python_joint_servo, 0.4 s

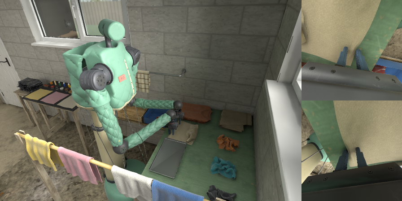R joints 9 3 -58 99 8 -100 -31, 441 190 813, 3 0 -100, 100 0 3, 24. L joints -17 10 6 116 11 -98 -91, 453 355 813, 3 0 -100, -100 0 -3, 24. Torso joints 946. Base. Camera 837 -1029 1974, -37 77 -53, 92 40 -6
right.servo_j([0.159, 0.049, -1.016, 1.723, 0.138, -1.746, -0.540])
right.gripper.move(0.024)
left.servo_j([-0.304, 0.169, 0.104, 2.032, 0.193, -1.707, -1.583])
left.gripper.move(0.024)
torso.move(0.946)
base.move(0.000, 0.000, 0.000)

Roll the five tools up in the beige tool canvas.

right.servo_j([0.157, 0.049, -1.018, 1.722, 0.137, -1.746, -0.539])
right.gripper.move(0.019)
left.servo_j([-0.304, 0.169, 0.104, 2.029, 0.195, -1.705, -1.584])
left.gripper.move(0.020)
